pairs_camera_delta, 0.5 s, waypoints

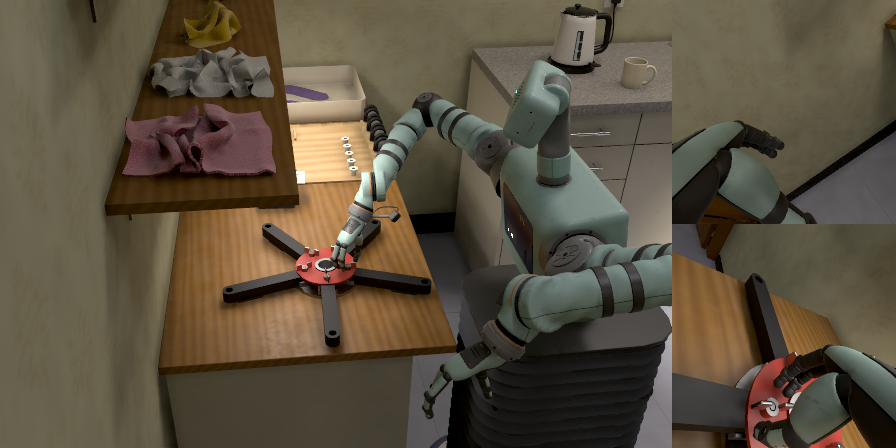R 32 97 1826, -1 84 54, -72 37 -59, 37, tips 13 15 105, 20 64 105, 5 64 105. L 185 267 1093, 0 85 53, 96 -16 24, 81, tips 13 10 103, 18 -89 104, 3 -90 105. Base. Camera 1123, 0 -84 -54

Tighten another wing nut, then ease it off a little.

R: position x=+1 y=-15 z=-10 grip=-1 thumb thumb_x=+0 thumb_y=+0 thumb_z=+0 index index_x=+0 index_y=+0 index_z=-1 middle middle_x=+0 middle_y=+0 middle_z=+0 | L: position x=+0 y=+0 z=+0 thumb thumb_x=+0 thumb_y=+0 thumb_z=+0 index index_x=+0 index_y=+0 index_z=+0 middle middle_x=+0 middle_y=+0 middle_z=+0 | base forward=+0 left=+0 turn_left=+0.0
